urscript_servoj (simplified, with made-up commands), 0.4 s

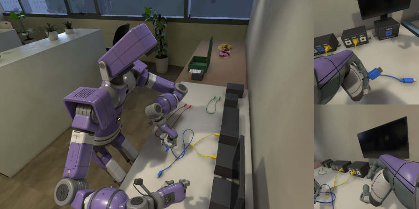R joints 28 51 4 100 111 -63 -8, 460 -242 140, -10 79 -60, 94 28 21, 9, tips 17 30 107, 18 64 108, 6 44 74, -10 40 67. L joints 84 27 -88 137 27 -99 119, 350 -31 75, -5 -34 -94, -98 -19 12, 0, tips 16 -37 107, 19 -51 108, 6 -44 63, -10 -43 56. Torso joints 447. Base. Camera 574 -650 817, -33 75 -57, 93 36 -6
right: servoj([0.4844, 0.8886, 0.0681, 1.7370, 1.9309, -1.0916, -0.1310])
right: rq_move(231)
right: set_thumb([0.017, 0.030, 0.107])
right: set_index([0.018, 0.064, 0.108])
right: set_middle([0.006, 0.044, 0.074])
right: set_ring([-0.010, 0.040, 0.067])
left: servoj([1.4640, 0.4770, -1.5435, 2.3905, 0.4696, -1.7313, 2.0692])
left: rq_move(255)
left: set_thumb([0.016, -0.037, 0.107])
left: set_index([0.019, -0.051, 0.108])
left: set_middle([0.006, -0.044, 0.063])
left: set_ring([-0.010, -0.043, 0.056])
set_torso([0.447])
set_base([0.000, 0.000, 0.0000])

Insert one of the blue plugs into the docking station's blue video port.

right: servoj([0.4852, 0.8894, 0.0679, 1.7377, 1.9307, -1.0919, -0.1297])
right: set_index([0.017, 0.064, 0.108])
left: servoj([1.4205, 0.7363, -1.3632, 2.3438, 0.7217, -1.5064, 2.0840])
left: set_thumb([0.020, -0.056, 0.094])
left: set_index([0.023, -0.033, 0.093])
set_base([0.000, 0.000, -0.0001])
